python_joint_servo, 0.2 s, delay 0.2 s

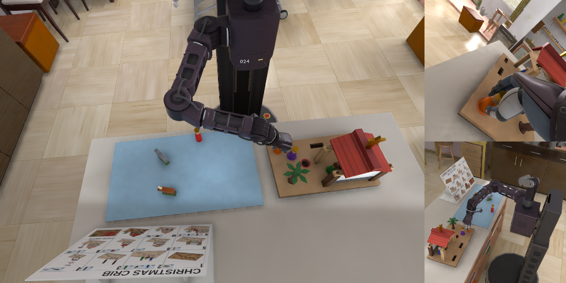R joints 84 27 -96 100 98 -46 -25, 439 64 797, 0 2 -100, -4 100 2, 16, tips 13 24 104, 21 53 105, 6 53 105, -9 36 47, -18 35 43. Torso joints 534. Base. Camera 831 -161 1597, -48 -3 -87, 7 99 -7
arm.servo_j([1.466, 0.468, -1.680, 1.750, 1.715, -0.809, -0.437])
arm.gripper.move(0.016)
arm.move_thumb(0.013, 0.024, 0.104)
arm.move_index(0.021, 0.053, 0.105)
arm.move_middle(0.006, 0.053, 0.105)
arm.move_ring(-0.009, 0.036, 0.047)
arm.move_little(-0.018, 0.035, 0.043)
torso.move(0.534)
base.move(0.000, 0.000, 0.000)

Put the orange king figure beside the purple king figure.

arm.servo_j([1.466, 0.468, -1.681, 1.749, 1.714, -0.809, -0.438])
arm.gripper.move(0.014)
arm.move_thumb(0.013, 0.023, 0.104)
arm.move_index(0.021, 0.054, 0.105)
arm.move_middle(0.006, 0.054, 0.105)
arm.move_ring(-0.009, 0.036, 0.046)
